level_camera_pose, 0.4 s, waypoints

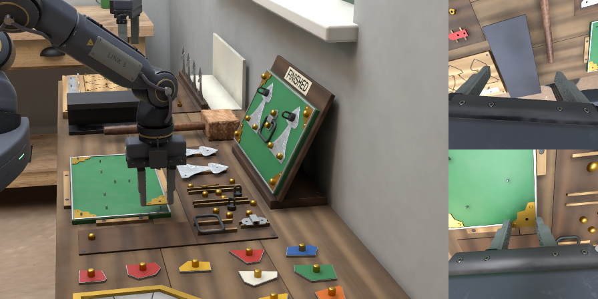R -127 554 1321, 0 100 0, 98 0 20, 41. L -243 362 1895, 0 100 0, -13 0 -99, 110. Base. Camera 590, 0 32 95, 100 -1 0
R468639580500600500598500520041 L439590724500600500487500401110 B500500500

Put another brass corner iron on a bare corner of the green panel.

R468641580500600499598500520033
